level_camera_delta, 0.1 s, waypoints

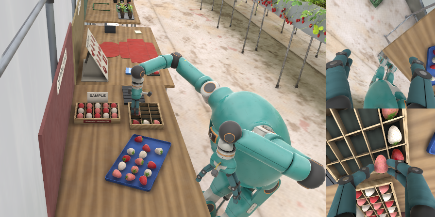R -71 952 1620, 0 100 1, -8 1 -100, 26, tips 0 -22 146, 12 21 146, -12 22 146. L 258 801 876, 0 100 0, -82 0 57, 126, tips 0 75 145, 12 -74 147, -12 -74 147. Camera 1027, 4 50 87, 100 -8 0

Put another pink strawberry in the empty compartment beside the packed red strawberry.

R499501502500500500485t500503499i500500500m500499500 L500500501500500500500
